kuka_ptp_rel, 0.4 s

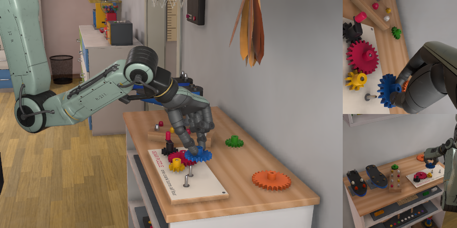R joints 56 3 120 32 -91 -76, 428 -325 89, 17 -37 -91, 93 37 2, 6, tips 20 38 148, 21 73 150, 8 54 76, -14 50 68. Torso joints 563. Base. Camera -154 -1148 508, 50 81 -32, 85 -52 1

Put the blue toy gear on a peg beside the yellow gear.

PTP_REL {A1 2.59, A2 -1.71, A3 0.59, A4 1.44, A5 -0.43, A6 -3.04}
GRIP(0.0)
SET_thumb({thumb_x 0.2, thumb_y -6.4, thumb_z 2.3})
SET_index({index_x -0.5, index_y 7.5, index_z 1.8})
SET_ring({ring_x 0.0, ring_y 1.9, ring_z -0.6})
